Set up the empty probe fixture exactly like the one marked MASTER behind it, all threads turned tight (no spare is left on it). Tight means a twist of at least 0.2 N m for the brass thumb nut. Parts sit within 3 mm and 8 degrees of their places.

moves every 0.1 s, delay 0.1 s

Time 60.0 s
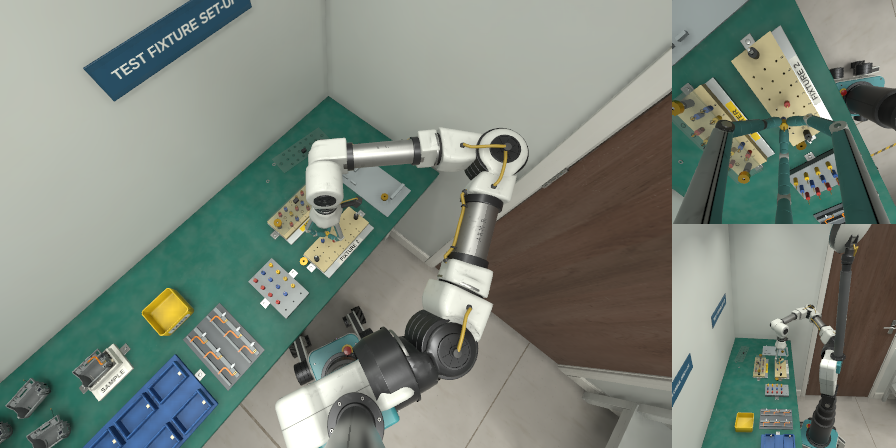C569 R494718332499600499475499403008t500490699i509505699m491505699e583639339

R504522508
R500511501i491494497
R499502499t500507498i492495497m509495496
Rt500506498i493495497m508495497
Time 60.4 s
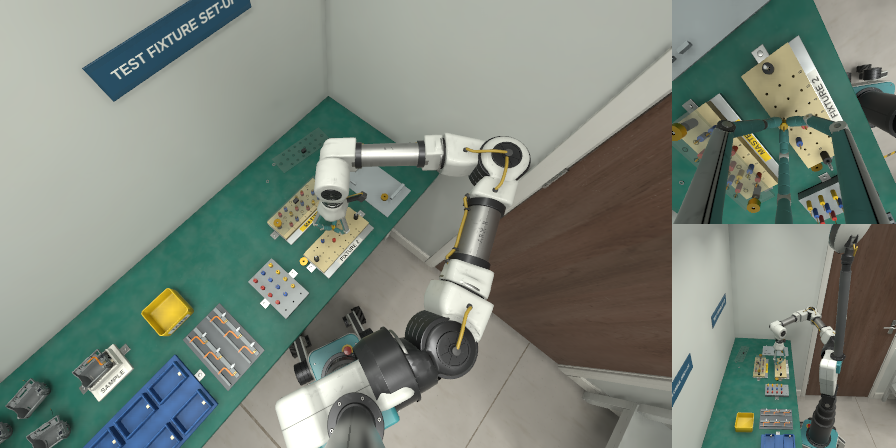C569 R496725336500600499475499403007t500490699i509505699m492505699e584642339

Rt500505498i493496497m507496497
Rt500504499i494496498m506496498
R500500499i494497498m505496498
R500501499i494496498m506496498
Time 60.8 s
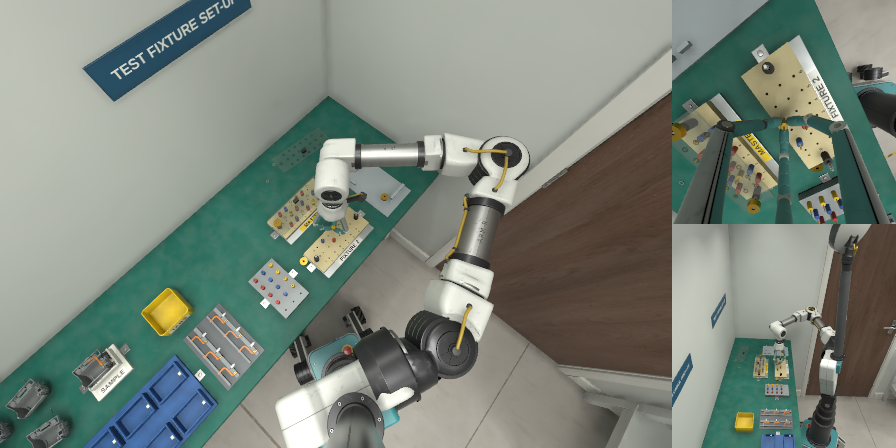C569 R496725336500600500475500403008t500489699i509505699m491505699e584642339

R500504499i494497498
R499505499i495497498m505497498
R499508499t500504499
R499510499i496497498m504497498e502501500
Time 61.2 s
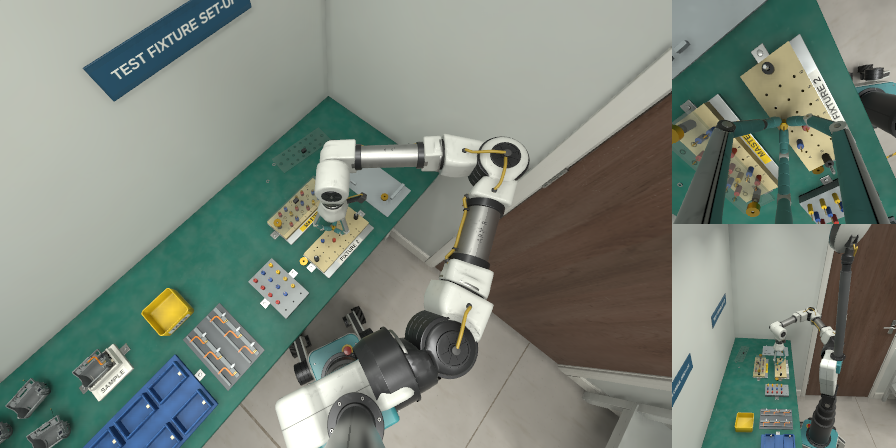C569 R496727336500600500475500403008t500489699i509505699m491505699e584642339

R500509498t500503499e501503500
Ri497498499e502500499
Ri496498499
Rt500505498i495497498m505497498
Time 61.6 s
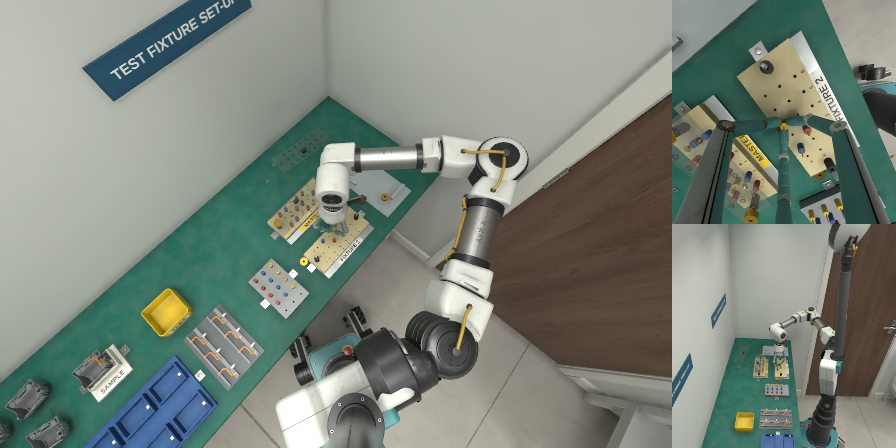C569 R496729336500600500475500403008t500489699i510505699m491505699e584642340

Ri494496498m506497498
hold
Rt500504499i495497498m505497498
Rt500501500i498499500m502499500
Rt500499500i501500500m499500500
Rt500499500i501501500
Rt500498500i502501500m498501500
Rt500497500i502501500m498501500
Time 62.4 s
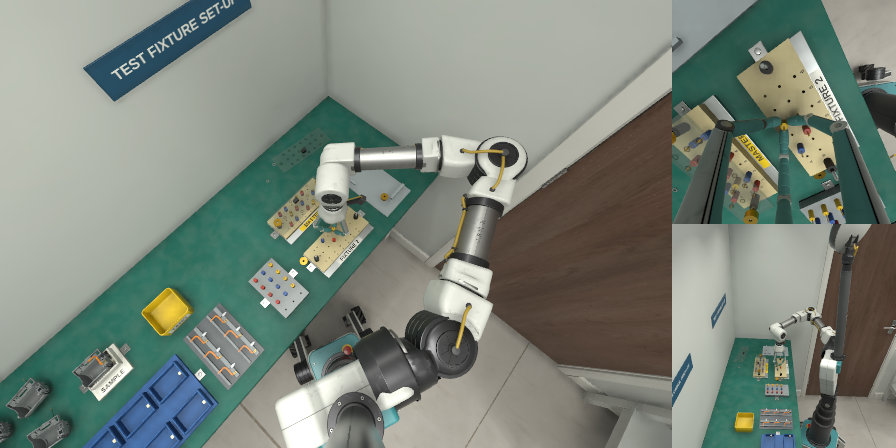C569 R496730336500600500475500403012t500487699i511506699m489506699e584643340

Rm498501500
Rt500498500i502501500m497501500
R499497499m498501500
R499487499t500499500
R497475496m499501500
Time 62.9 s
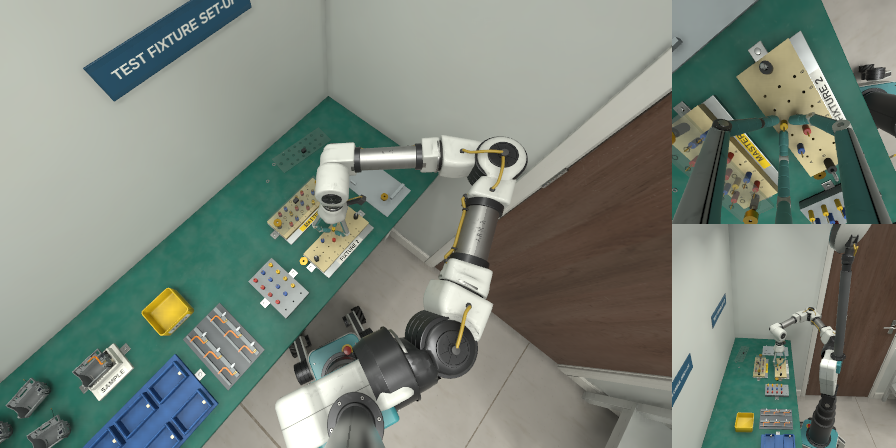C569 R496729336500600500475500403018t500485699i513508699m487507699e584642340

R489463484
R479458469i501501500
R468466452
R460478441e451479511
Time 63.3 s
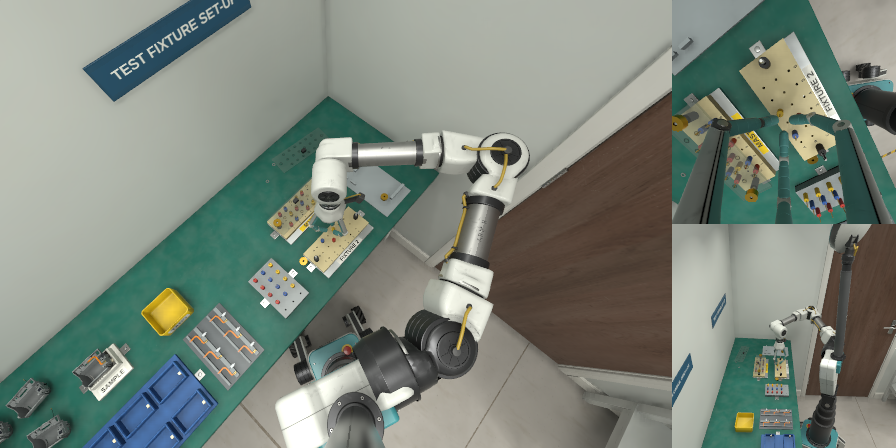C569 R492718331499600500475500403019t500484699i514508699m486508699e578636341

R456491434500499499500e438482512
R455497432e430483509
R455504433e427488506
R458512435
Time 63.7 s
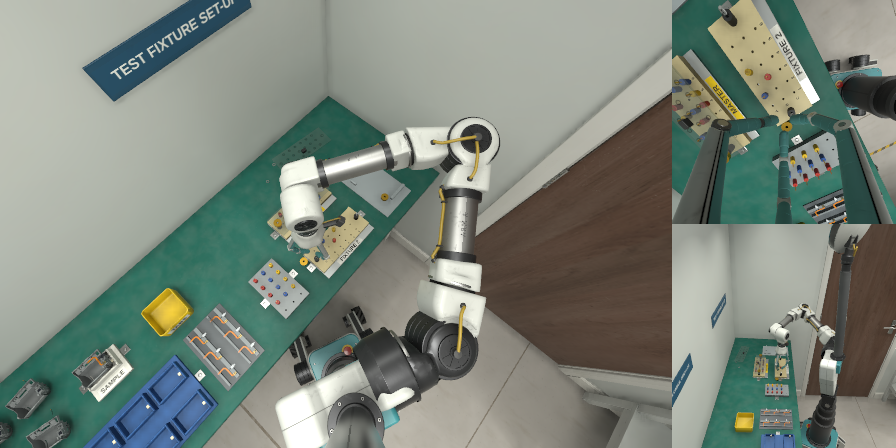C569 R478714309501600501476501403020t500484699i515508699m486508699e554629344

R465526446t500499500
R475536460
R486538477
R494531489
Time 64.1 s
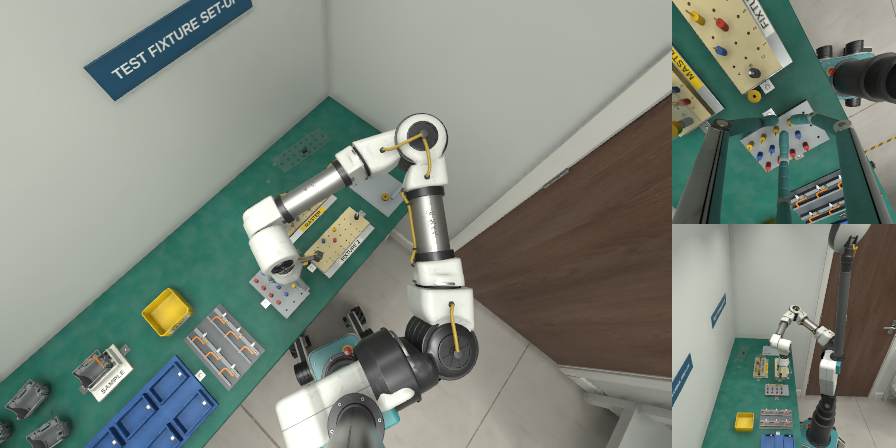C569 R468723292501600501476501403020t500483699i515508699m486508699e535632344

R499519497
hold
hold
hold
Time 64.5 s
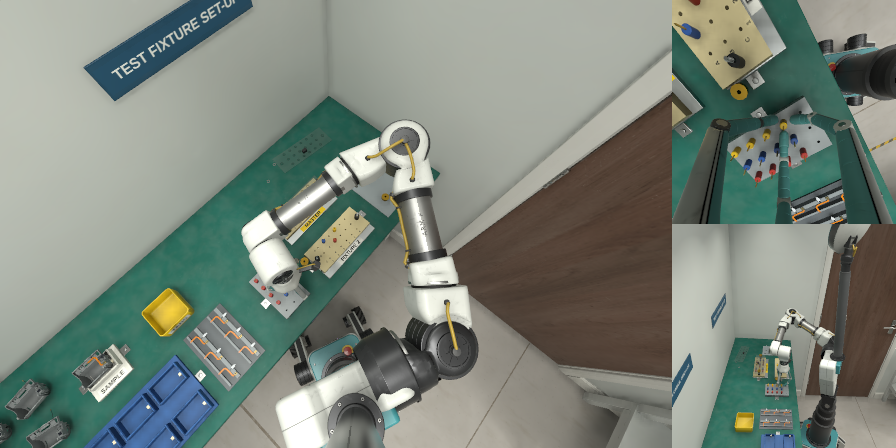C569 R467730291500600500476500403020t500483699i515508699m486508699e534635345

Rt500502500i498499500m502499500
Rt500504500i496498500m504498500
Rm504498500
Rt500500501i501500500m501500500
Rt500506498i492495497m508495497
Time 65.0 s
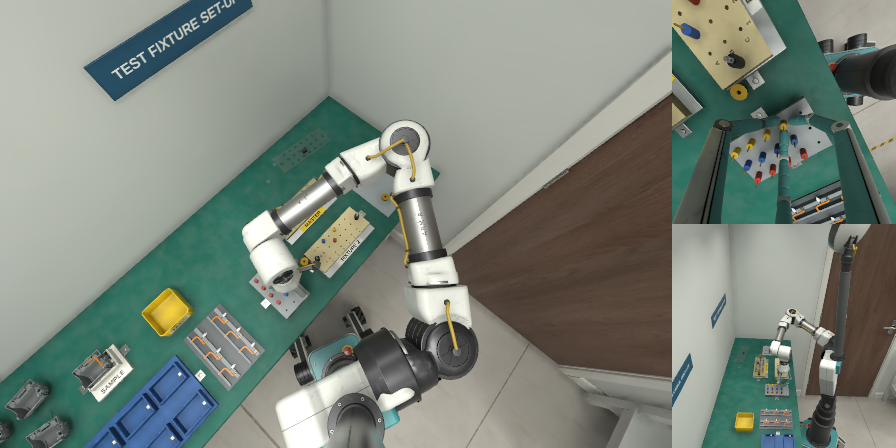C569 R467730291500600500476500403013t500487699i511507699m489506699e534635345

Rt500502500i499499500m501499500
Rt500505498i494497498m506497498
Rt500510496i488493495m513493495
R499498499t500514495i483490493m518489492
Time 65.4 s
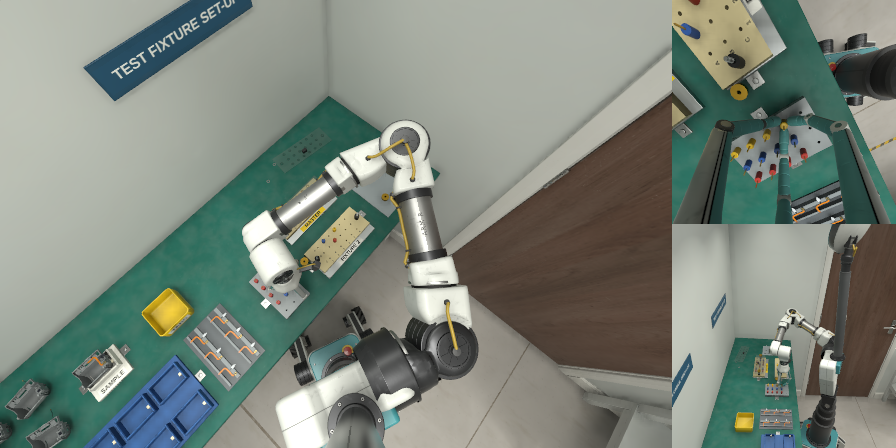C569 R467730291500600500476500403008t500489699i509506699m492505699e534635345

R499491499t500512496m516490493
R501483500
R508472506t500511496i485491493m515490493
R518467515i486491494m514491493
